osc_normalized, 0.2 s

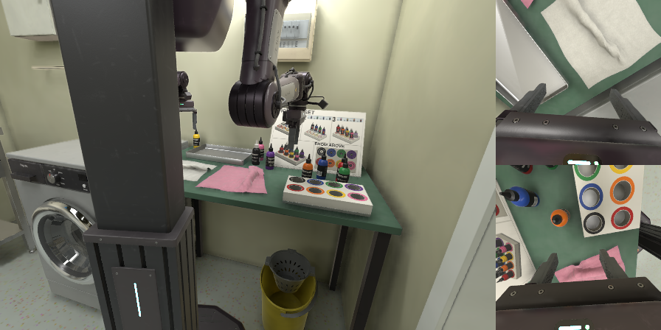R 328 -343 163, 0 1 -100, -95 32 0, 72. L 540 138 165, 0 0 -100, -58 82 0, 110. Base. Camera -476 -208 343, 95 3 -32, 5 -100 4

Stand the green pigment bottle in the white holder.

[-0.023, -0.286, -0.017, -0.001, 0.001, -0.219, 0.03, 0.000, 0.000, 0.000, 0.000, 0.000, 0.000, -1.00, 0.000, 0.000, 0.000]
